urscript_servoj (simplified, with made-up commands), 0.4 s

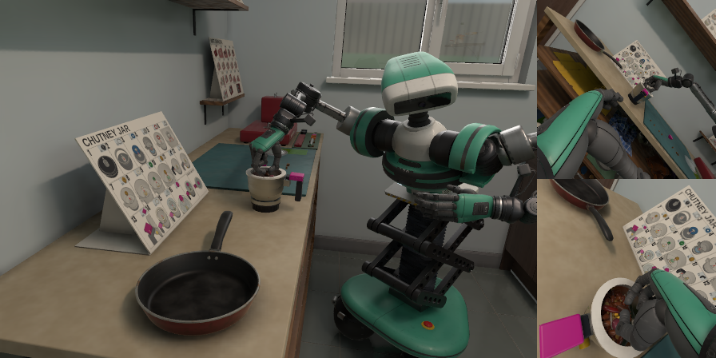R joints -36 146 68 86 87 -66 54, 686 -128 908, -1 -1 -100, 100 -1 -1, 3, tips 18 33 106, 19 57 108, 7 45 65, -10 43 57, -22 41 52. L joints 57 129 -68 139 38 52 129, 378 228 904, -5 -100 -4, -100 5 2, 96, tips 15 22 118, 21 -115 119, 4 -116 120, -13 -116 117, -28 -112 96. Torso joints 77. Base. Camera 1300 718 1244, -56 -76 -32, -81 59 3
right: servoj([-0.6235, 2.5483, 1.1858, 1.5061, 1.5222, -1.1523, 0.9452])
right: rq_move(247)
right: set_thumb([0.018, 0.033, 0.106])
right: set_index([0.019, 0.057, 0.108])
right: set_middle([0.007, 0.045, 0.065])
right: set_ring([-0.010, 0.043, 0.057])
right: set_little([-0.022, 0.041, 0.052])
left: servoj([0.9989, 2.2580, -1.1904, 2.4250, 0.6665, 0.9158, 2.2576])
left: rq_move(0)
left: set_thumb([0.015, 0.022, 0.118])
left: set_index([0.021, -0.115, 0.119])
left: set_middle([0.004, -0.116, 0.120])
left: set_ring([-0.013, -0.116, 0.117])
left: set_little([-0.028, -0.112, 0.096])
set_torso([0.077])
set_base([0.000, 0.000, 0.0000])

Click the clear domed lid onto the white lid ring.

right: rq_move(239)
right: set_thumb([0.017, 0.032, 0.106])
right: set_index([0.018, 0.062, 0.108])
right: set_middle([0.007, 0.044, 0.072])
right: set_ring([-0.010, 0.043, 0.062])
right: set_little([-0.022, 0.040, 0.055])
left: set_index([0.021, -0.114, 0.119])
left: set_middle([0.004, -0.115, 0.120])
left: set_little([-0.028, -0.113, 0.096])
set_base([0.000, 0.000, 0.0002])
